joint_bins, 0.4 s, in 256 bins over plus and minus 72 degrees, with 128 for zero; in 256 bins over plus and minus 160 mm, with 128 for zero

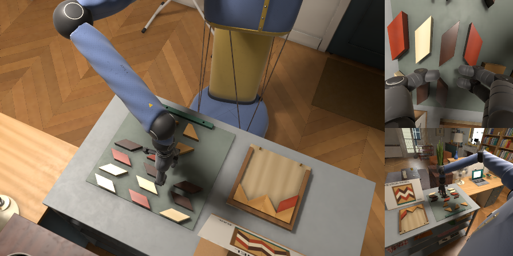R joints 95 37 -115 98 -67 0 -20, 780 -227 67, 1 0 -100, -99 17 -1, 35, tips 0 -30 159, 15 28 161, -15 28 160. Torso joints 814. Camera 1303 -52 1411, -48 -7 -88, -18 98 2

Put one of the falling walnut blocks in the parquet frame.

128 134 125 128 130 128 128 60 128 128 128 128 128 128 128 128 128 127
